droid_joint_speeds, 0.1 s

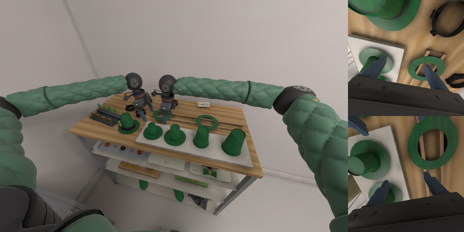R joints 88 12 -90 103 -92 87 1, 643 195 74, 0 6 -100, 100 0 0, 85. L joints 80 69 -80 121 95 -81 -39, 643 314 73, 0 -25 -97, 100 0 0, 93. Torso joints 592. Base. Head 14 39. Camera 145 26 521, 74 19 -64, 25 -97 0

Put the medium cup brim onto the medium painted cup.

[-0.01, -0.05, -0.05, -0.43, 0.00, 0.03, -0.37, 0.23, 0.01, -0.24, -0.06, -0.47, -0.02, -0.02, -0.23, 0.23, -0.002, 0.000, 0.000, 0.00, 0.00, 0.00]
